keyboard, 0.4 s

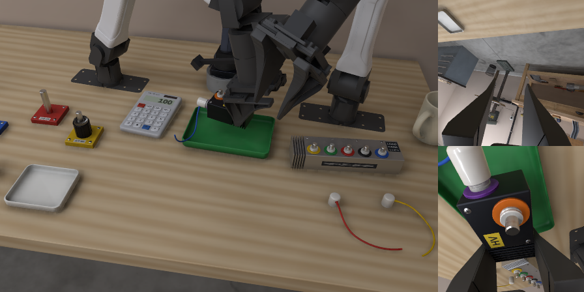R 57 524 688, 24 97 -8, 43 -3 90, 50. L 82 347 481, -57 72 -40, 71 18 -68, 42. Camera 1385, 1 67 75, 100 -2 0

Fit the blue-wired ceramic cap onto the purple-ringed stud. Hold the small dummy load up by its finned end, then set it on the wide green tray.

R> f5 w1 k1 q1 x10 L> x1
